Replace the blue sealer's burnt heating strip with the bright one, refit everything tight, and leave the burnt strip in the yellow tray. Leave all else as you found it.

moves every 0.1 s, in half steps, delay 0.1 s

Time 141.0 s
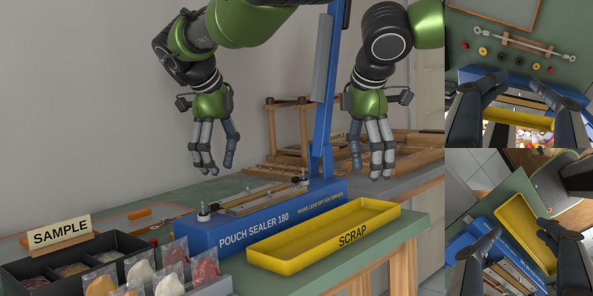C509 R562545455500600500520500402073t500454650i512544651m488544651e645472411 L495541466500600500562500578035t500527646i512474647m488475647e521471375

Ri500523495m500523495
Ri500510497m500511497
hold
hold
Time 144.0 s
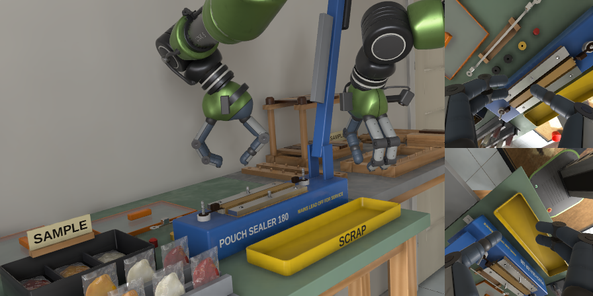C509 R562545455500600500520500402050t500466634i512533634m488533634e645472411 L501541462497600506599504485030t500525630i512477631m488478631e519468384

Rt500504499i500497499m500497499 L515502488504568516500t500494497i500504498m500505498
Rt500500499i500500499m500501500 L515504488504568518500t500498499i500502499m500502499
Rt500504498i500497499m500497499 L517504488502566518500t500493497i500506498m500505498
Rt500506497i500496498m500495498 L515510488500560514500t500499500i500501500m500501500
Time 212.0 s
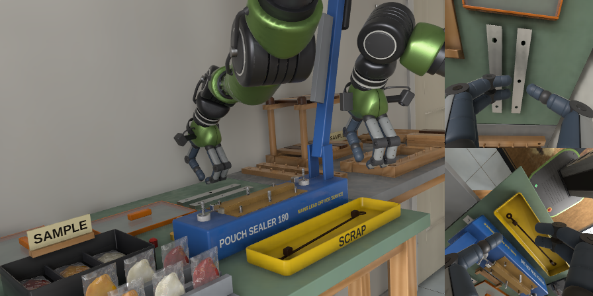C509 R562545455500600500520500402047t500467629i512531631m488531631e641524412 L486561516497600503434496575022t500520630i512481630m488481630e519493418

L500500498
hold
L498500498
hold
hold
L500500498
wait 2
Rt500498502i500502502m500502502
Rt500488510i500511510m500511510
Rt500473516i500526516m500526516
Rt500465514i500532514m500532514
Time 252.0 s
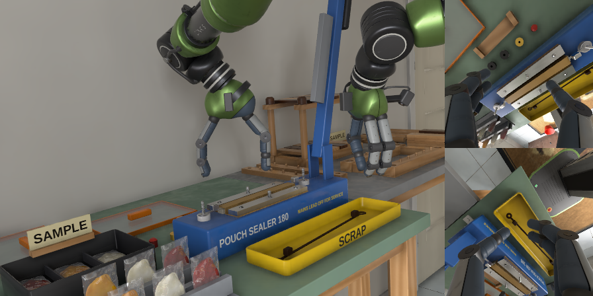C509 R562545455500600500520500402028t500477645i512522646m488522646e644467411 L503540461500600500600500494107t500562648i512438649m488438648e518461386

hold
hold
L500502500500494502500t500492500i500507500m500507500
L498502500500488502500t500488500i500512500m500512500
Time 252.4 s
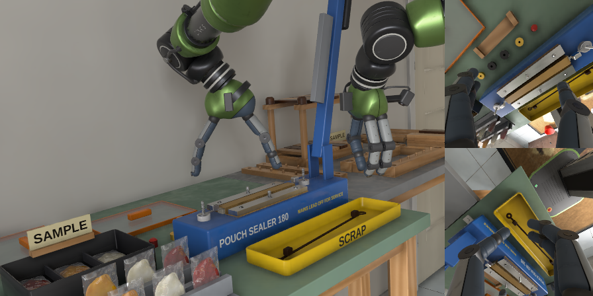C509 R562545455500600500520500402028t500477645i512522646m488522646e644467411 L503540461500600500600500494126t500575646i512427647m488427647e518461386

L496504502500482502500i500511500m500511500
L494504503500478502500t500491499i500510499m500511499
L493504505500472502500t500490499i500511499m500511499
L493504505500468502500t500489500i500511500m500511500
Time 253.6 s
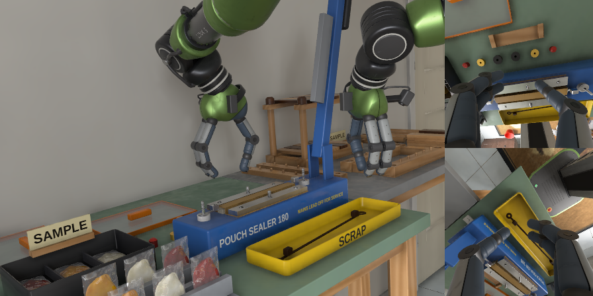C509 R562545455500600500520500402028t500477645i512522646m488522646e644467411 L499542464497600498589504546048t500534646i512469647m488469647e519463381

L489504509498454502500t500494500i500505500m500504500
L489504509499454504500t500496499m500502500
L489504509499454504500t500488497i500509498m500509498
L489504507499454504500t500495498i500504499m500503499
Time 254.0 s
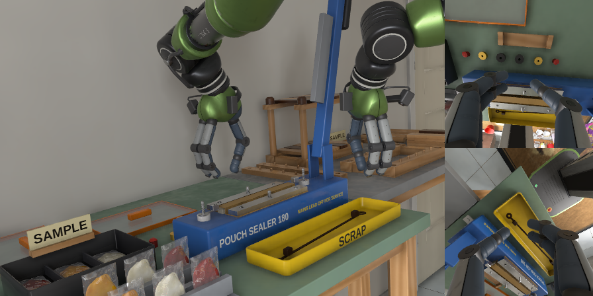C509 R562545455500600500520500402028t500477645i512522646m488522646e644467411 L497542466496600496574506567036t500527645i512475647m488474646e520464380

L489506507498454502500t500501500i500499500m500499500
L489506507498454502500t500505502
L489506507498458502500m500497501
L491504507498460502500
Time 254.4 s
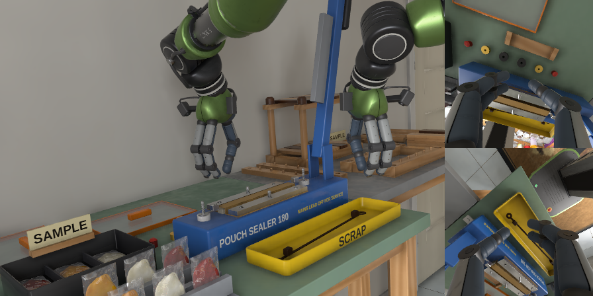C509 R562545455500600500520500402028t500477645i512522646m488522646e644467411 L495543467496600494556507583033t500525645i512476646m488475646e521464379

L491504505498466502500
L493504505498470500500
L494504503498474500500
L494502503500478500500
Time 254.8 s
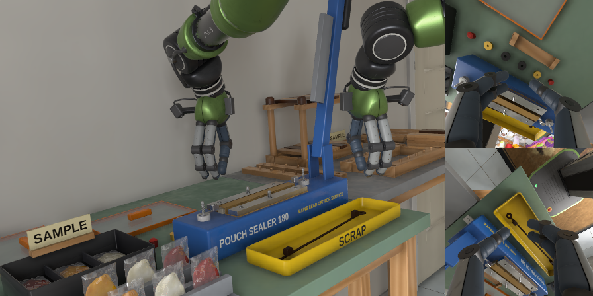C509 R562545455500600500520500402028t500477645i512522646m488522646e644467411 L494543468497600492539509592035t500527646i512475646m488475646e521464380

hold
L498502500500492502500
hold
hold
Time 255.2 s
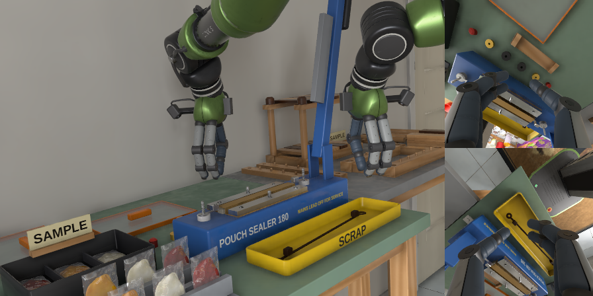C509 R562545455500600500520500402028t500477645i512522646m488522646e644467411 L493543469497600491532509594035t500527646i512475646m488475646e521464380

hold
hold
L500512498
L500526498
L500554498
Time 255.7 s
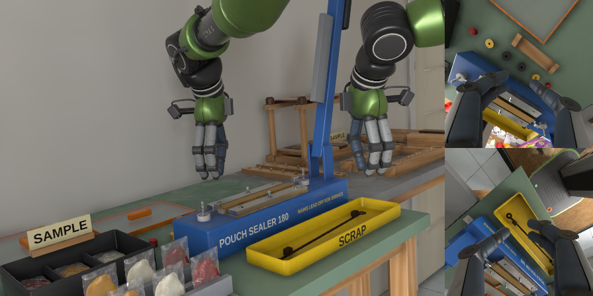C509 R562545455500600500520500402028t500477645i512522646m488522646e644467411 L493544469497600491531510594035t500527646i512475646m488475646e521464380

L500578500
L502586500
L502580500
L502556500
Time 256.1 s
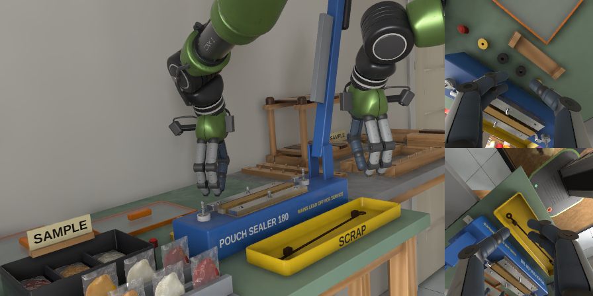C509 R562545455500600500520500402028t500477645i512522646m488522646e644467411 L493553469497600491531510594035t500527646i512475646m488475646e519462384

L500532498
hold
hold
hold
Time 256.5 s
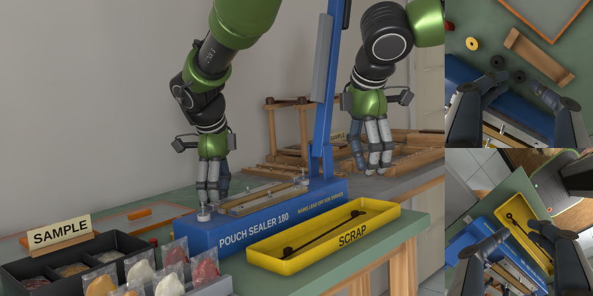C509 R562545455500600500520500402028t500477645i512522646m488522646e644467411 L493560469497600491531510594035t500527646i512475646m488475646e518460388

hold
L500518500
L500532500
L500538500
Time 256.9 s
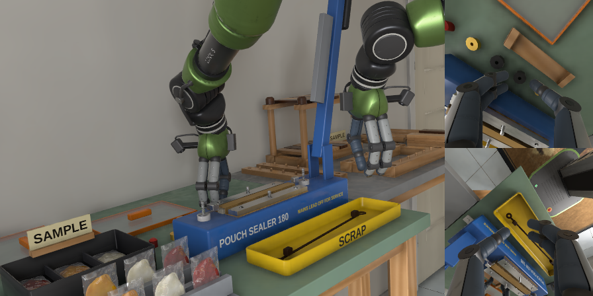C509 R562545455500600500520500402028t500477645i512522646m488522646e644467411 L493561469497600491531509594035t500527646i512475646m488475646e518460389

L500534498
L500522498
hold
hold
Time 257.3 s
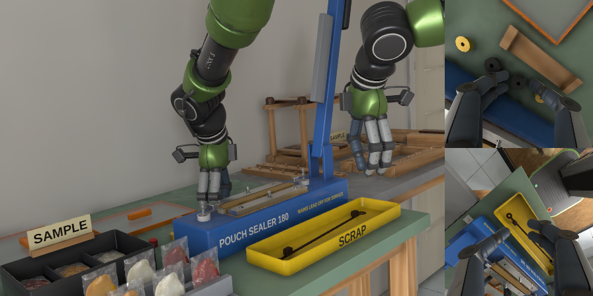C509 R562545455500600500520500402028t500477645i512522646m488522646e644467411 L493565469497600491532509594034t500526646i512475646m488475646e515457394

hold
hold
hold
Lt500495500i500504500m500505500
hold
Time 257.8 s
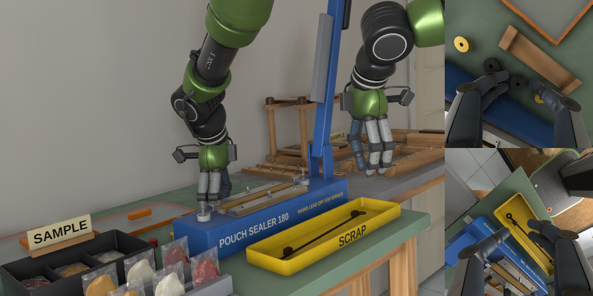C509 R562545455500600500520500402028t500477645i512522646m488522646e644467411 L493565469497600492531509595034t500526645i512475646m488475646e515456394

Li500504500
Lt500495500i500504500m500505500
Lt500495500i500504500m500505500
Li500504500
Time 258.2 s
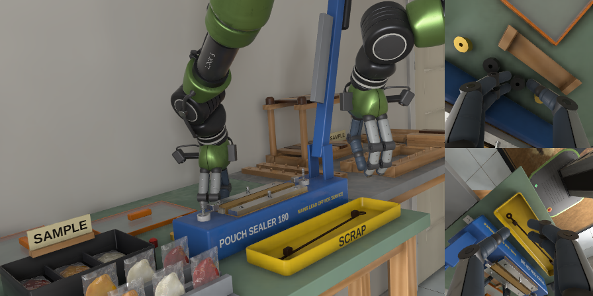C509 R562545455500600500520500402028t500477645i512522646m488522646e644467411 L493565469497600492531509595023t500520645i512480646m488481646e515456394

Lt500495500i500504500m500505500
Li500504500m500505500
Lt500501500i500504500m500500499
Lt500499500i500501500m500502500
Lt500493498i500504499m500506498
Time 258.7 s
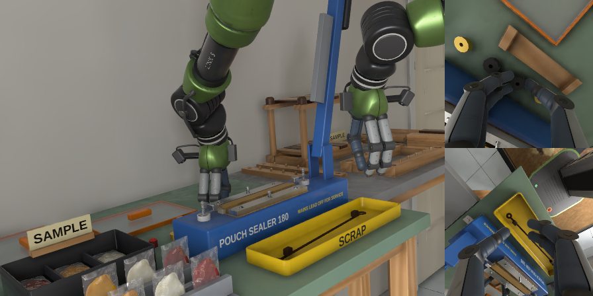C509 R562545455500600500520500402028t500477645i512522646m488522646e644467411 L493565469497600492531509595017t500517646i512484647m488484647e515456394

Lt500487495i500507497m500510497
Lt500484493i500510495m500512495
Lt500486494i500510496m500512495
L500494500i500511496m500513495
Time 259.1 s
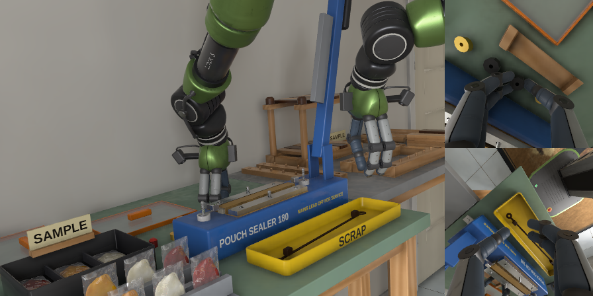C509 R562545455500600500520500402028t500477645i512522646m488522646e644467411 L493566469497600491531509594014t500515645i512485646m488484647e515456394

L500472500
L500442500
L500410500
L509390491500504500500
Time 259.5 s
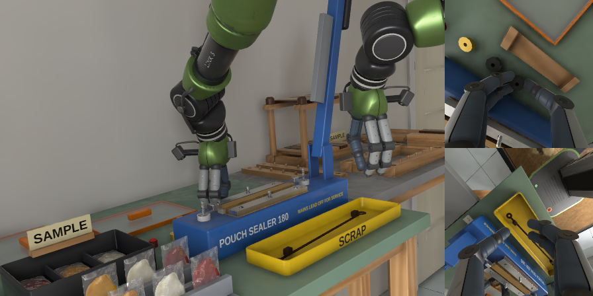C509 R562545455500600500520500402028t500477645i512522646m488522646e644467411 L493562469497600491532509594014t500515644i512485646m488485646e517459390

L524382483500512500500
L548400468500524500500
L577434452500538500500
L582476448498542500500
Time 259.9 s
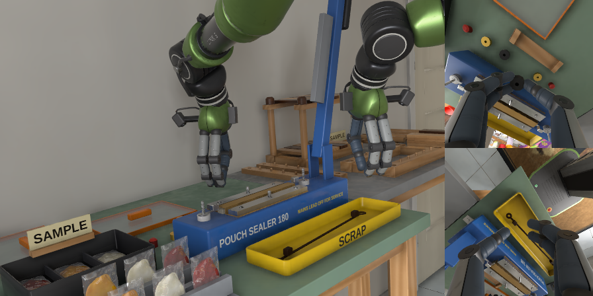C509 R562545455500600500520500402028t500477645i512522646m488522646e644467411 L496545467496600492536509593014t500515644i512485646m488485646e522465378

L571514455498536500500
L545530470
L524526485500512498500
hold
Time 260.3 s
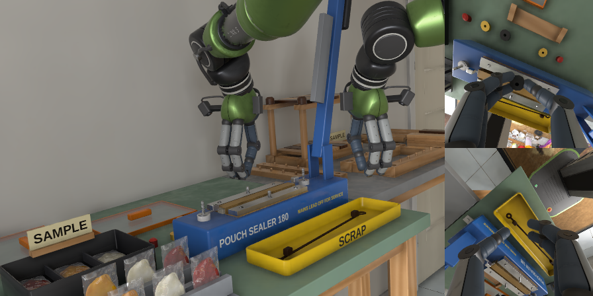C509 R562545455500600500520500402028t500477645i512522646m488522646e644467411 L507544460494600492553510584014t500515644i512485646m488485646e527468370

hold
hold
hold
L500506498
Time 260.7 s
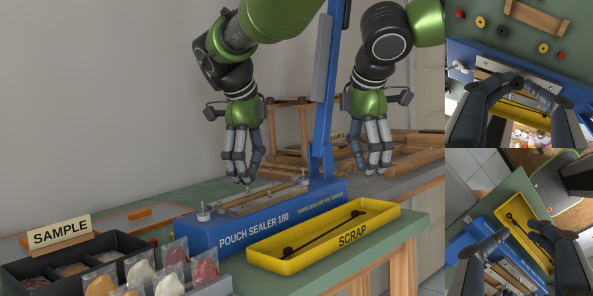C509 R562545455500600500520500402028t500477645i512522646m488522646e644467411 L508545460495600492555509583014t500515644i512485646m488485646e527468370

L500510500
L500512500
L500512502
L502510500
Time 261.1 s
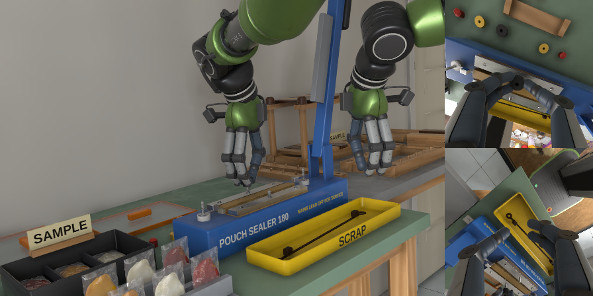C509 R562545455500600500520500402028t500477645i512522646m488522646e644467411 L508547460495600492555509583014t500515644i512485646m488485646e527468370

L502510500
hold
hold
hold
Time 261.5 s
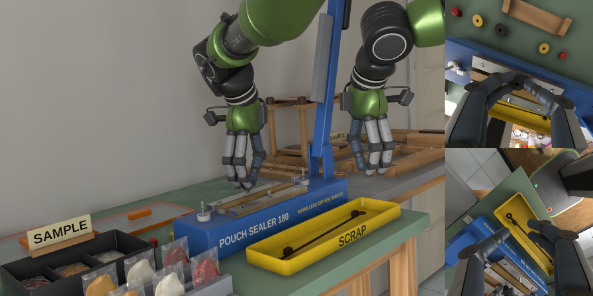C509 R562545455500600500520500402028t500477645i512522646m488522646e644467411 L508548460495600492555509583014t500515644i512485646m488485646e527468371

L500502498
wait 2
L500504498
L500506498
hold
L500506500
hold
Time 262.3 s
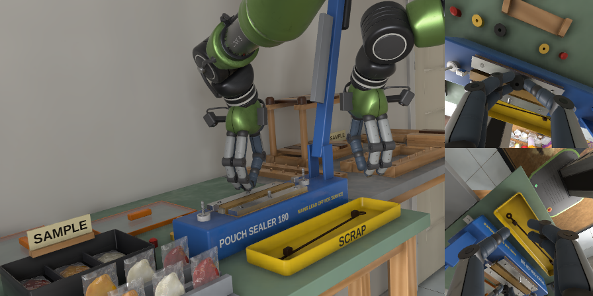C509 R562545455500600500520500402028t500477645i512522646m488522646e644467411 L508548460495600492555509583013t500515644i512485646m488485646e527468371

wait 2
Lt500490497i500508498m500510497
Lt500497499i500503499m500503499
Lt500501500i500499500m500499500
L500502498t500502500i500498500m500498500
Lt500503500i500497500m500497500
Lt500504500i500496500m500496500
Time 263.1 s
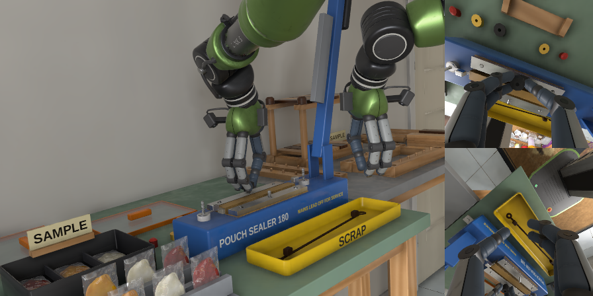C509 R562545455500600500520500402028t500477645i512522646m488522646e644467411 L508549460495600492555509583017t500517645i512484646m488483647e527468371

Lt500511500i500489500m500488500
Lm500490499
Lm500493499
Lm500498500
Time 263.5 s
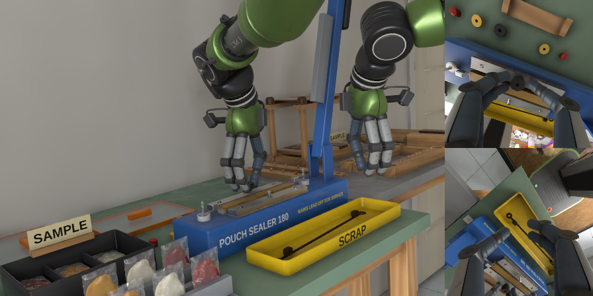C509 R562545455500600500520500402028t500477645i512522646m488522646e644467411 L508549460495600492555509583034t500526645i512476646m488474647e527468371

hold
hold
R500502498500502500500
R500502498500514500500 L492496501
R500500498500528500500 L482494502498500502500
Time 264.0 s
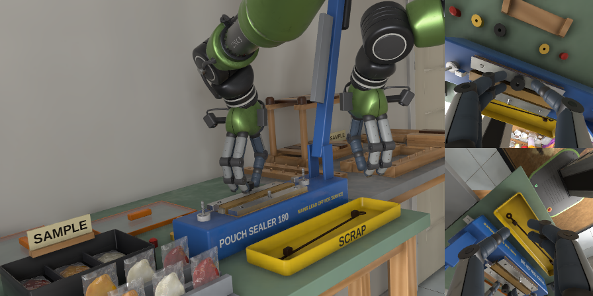C509 R562545455500600500519500402028t500477645i512522646m488522646e644467411 L508549460495600492555509583040t500529645i512472646m488472647e527468371

R500498498500542500500 L472492503
R500498496500554500500 L466496502
R500498496502564502500 L463498494498500502500
R500498496502572504500 L466500486496500502500
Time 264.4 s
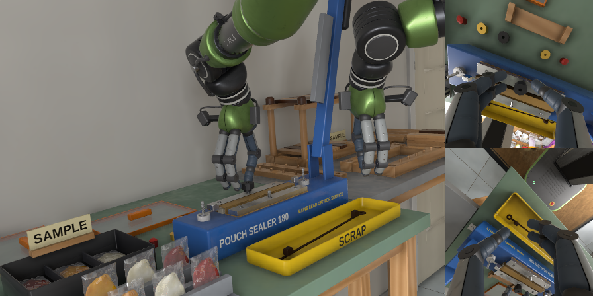C509 R562544455500600500497500400028t500477645i512522646m488522646e642468412 L504548461494599491555510583040t500529645i512472646m488472647e526467373

R500496496505578505500 L481500476
R499496494507582509500 L501500474
R499496494507584511500 L524502479
R499496494510584513500 L540502483
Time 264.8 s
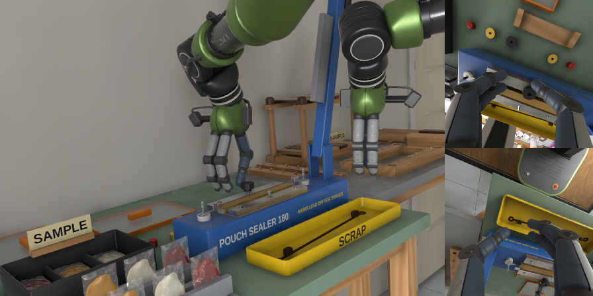C509 R561544454496600503457501410028t500477645i512522646m488522646e638469414 L501547458493599490555512583040t500529645i512472646m488472647e525468372

R501496496508584515500 L543502477
R501496496506584517500 L542504463t500498500
R503496494504584520500 L535504459t500495500
R501496494502584520500 L531504472t500493500
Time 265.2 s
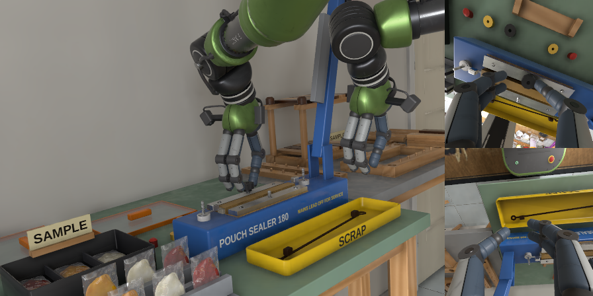C509 R561543454491599510422499437028t500477645i512522646m488522646e634470415 L507547455493599490555512583046t500535646i512472646m488472647e528469367

R499496494502584520500 L513504510t500492499
R498496496501584522500 L492502547t500494499
R498496496499582524500 L458502550t500499500
R500498498499582524500 L435502530t500501500
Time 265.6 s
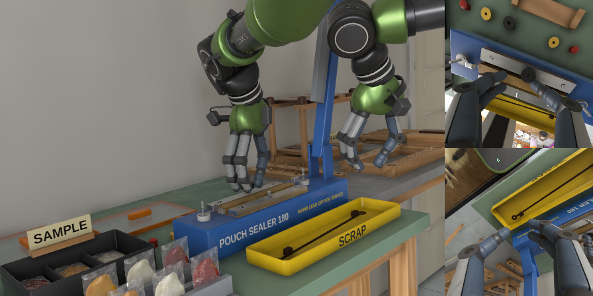C509 R561542453485598516403489477028t500477645i512522646m488522646e633470415 L509547456493599490555512583038t500527645i512472646m488472647e529469367

R501496496497582527500 L448502500t500502500
R501496494495582525500 L478500483
R503496492491582523500 L513500478
R501496494484580520500 L534500482
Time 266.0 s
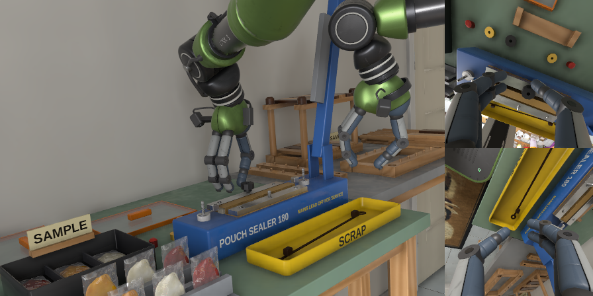C509 R561541453480596522405476520028t500477645i512522646m488522646e634470414 L501548458493599490555512583040t500529645i512472646m488472647e525468372

R500496496482580516500 L541502477
R500496498480580515500 L542504465t500497500
R500496498477582513500 L538504461t500494499
R500494496477582511500 L531504472t500492499
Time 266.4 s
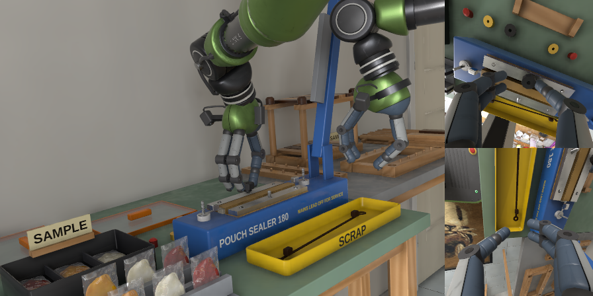C509 R561540453481596522425472560028t500477645i512522646m488522646e634470412 L507547455493599490555512583046t500535646i512472646m488472647e528469367

R498494496477582507500 L513502510t500491499
R496494497476582505500 L491502545
R496496499476582503500 L458502550t500499500
R498498500476582503500 L435502530t500502500
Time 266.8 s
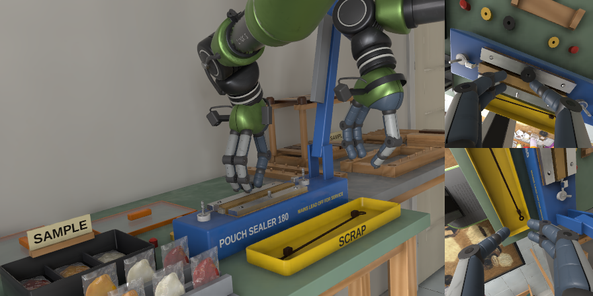C509 R561539452486598517460479589028t500477645i512522646m488522646e632470410 L509547456493599490555512583038t500527645i512472646m488472647e529469367

R498498498478582501500 L446502501t500502500
R500496496478582501500 L476500483
R499496492482584498500 L513502478
R499494494482584498500 L536500481
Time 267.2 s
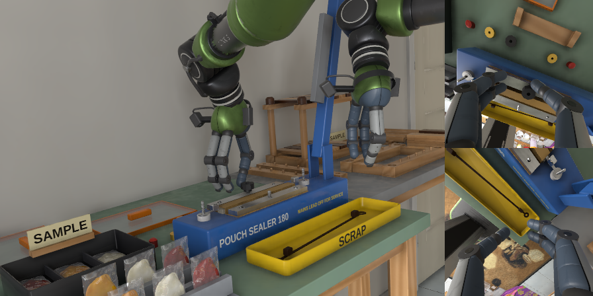C509 R560539452492599510503490599028t500477645i512522646m488522646e631470409 L501548458493599490555512583040t500529645i512472646m488472647e525468372

R500496496483584496500 L541502477
R500496498485582496500 L542504463
R500496498487576494500 L538504461t500495499
R500496496489570495500 L531504472t500492499
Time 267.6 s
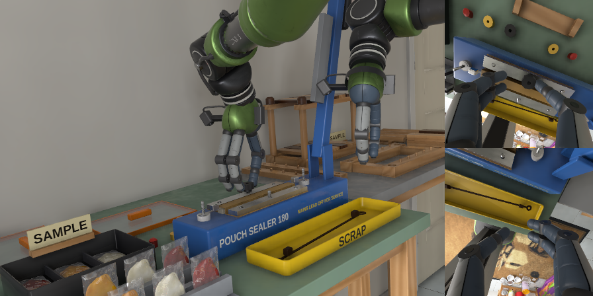C509 R560538452497600504545498589028t500477645i512522646m488522646e631469407 L507547455493599490555512583046t500535646i512472646m488472647e528469367

R497496494494560497500 L513502510t500491499
R497498494496550499500 L491502545
R498500498498534500500 L458502550t500499500
L435502530t500502500
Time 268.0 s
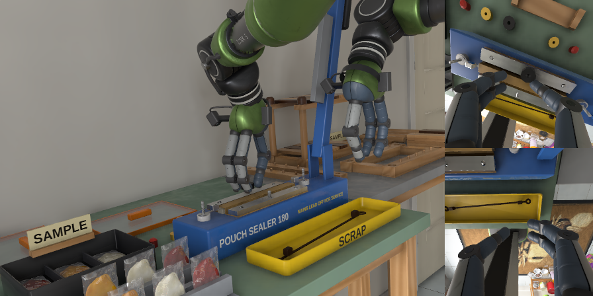C509 R560537451500600500571500570028t500477645i512522646m488522646e633469405 L509547456493599490555512583038t500527645i512472646m488472647e529469367

R502502500500508500500 L446502501
R502502498 L476502483
L514502480
L536500483
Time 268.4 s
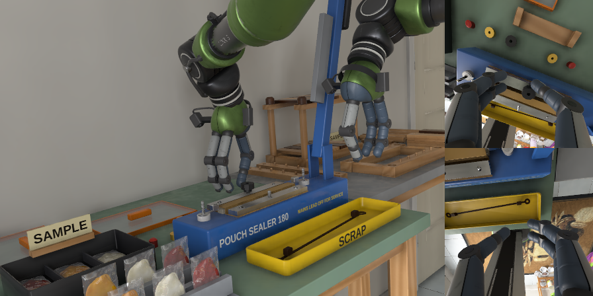C509 R560537452500600500575500566028t500477645i512522646m488522646e634468404 L501548458493599490555512583040t500529645i512472646m488472647e525468372

L541500477
L542504463t500498500
L538504461t500495500
L531504472t500493499
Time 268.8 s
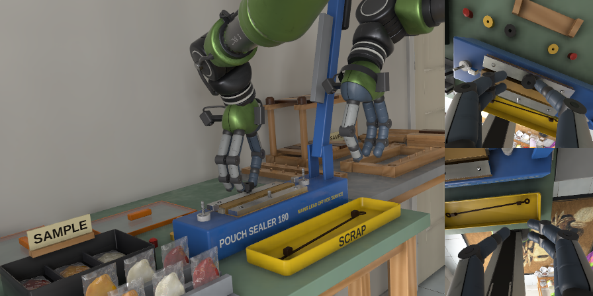C509 R560537452500600500575500566028t500477645i512522646m488522646e634468404 L507547455493599490555512583046t500535646i512472646m488472647e528469368

L513502510t500492499
L491502545t500494499
L458502550t500499500
L435502532t500501500
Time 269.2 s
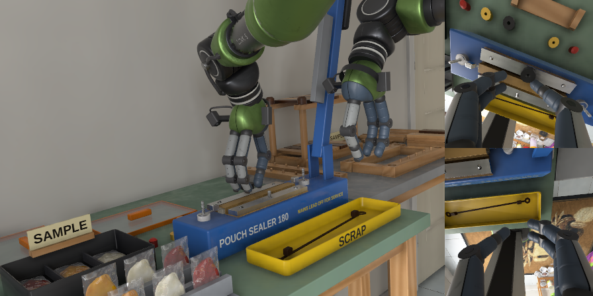C509 R560537451500600500575500566028t500477645i512522646m488522646e634469404 L509548456493599490555512583038t500527645i512472646m488472647e528469367

L441502509
Lt500501500
L485500494
hold
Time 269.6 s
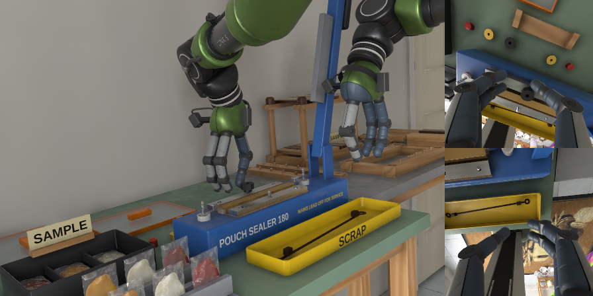C509 R560537452500600500575500566028t500477645i512522646m488522646e634469404 L500548459493599490555512583040t500529645i512472646m488472647e525467373

hold
hold
hold
hold
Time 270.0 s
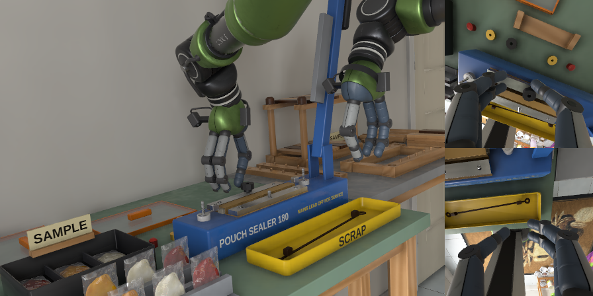C509 R560537451500600500575500566028t500477645i512522646m488522646e634468404 L500548459493599490555512583040t500529645i512472646m488472647e525467373

L500502500
hold
hold
hold
hold
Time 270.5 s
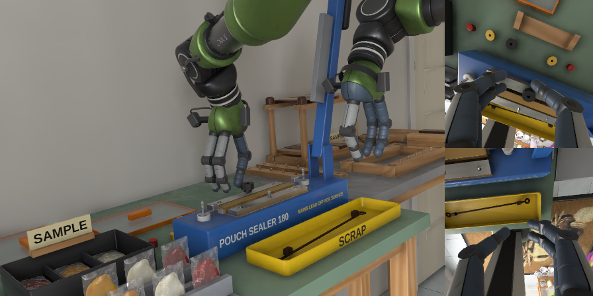C509 R560537451500600500575500566028t500477645i512522646m488522646e634468404 L500548459493599490555512583040t500529645i512472646m488472647e525467373

L507502491
L516502484
L530502482
L540502485
L542502479
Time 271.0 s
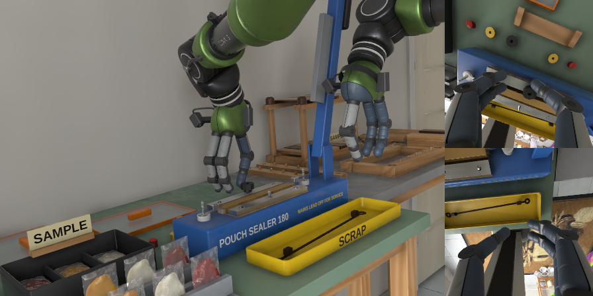C509 R560537452500600500575500566028t500477645i512522646m488522646e634469404 L502548458493599490555512583040t500529645i512472646m488472647e526468371

L540502463
L538504461
L531502472t500494499
L515504510t500493499
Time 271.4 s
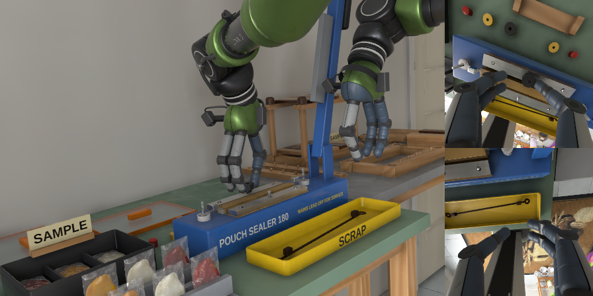C509 R560537452500600500575500566028t500477645i512522646m488522646e634468404 L507547455493599490555512583045t500534646i512472646m488472647e528469366

L491502545
L458502550t500499500
L435502530t500501500
L448502500
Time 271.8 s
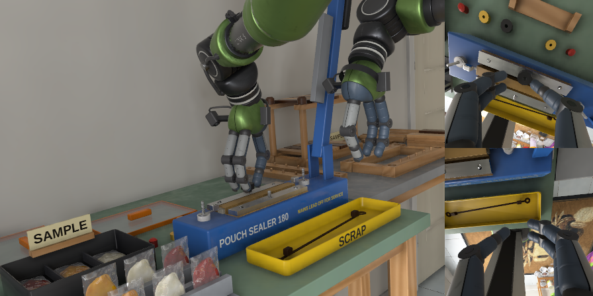C509 R560537451500600500575500566028t500477645i512522646m488522646e634469404 L508548458493599490555512583039t500528645i512472646m488472647e527468370

L478500483
L513500478
L534500482
L540502477
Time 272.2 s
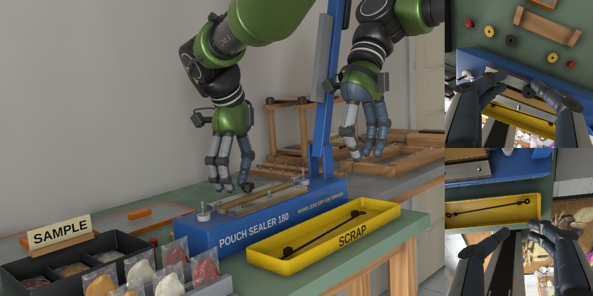C509 R560537452500600500575500566028t500477645i512522646m488522646e634468404 L502548458493599490555512583040t500529645i512472646m488472647e526468371

L540504465t500498500
L536504461t500496500
L531504474t500493500
L513502510t500492499
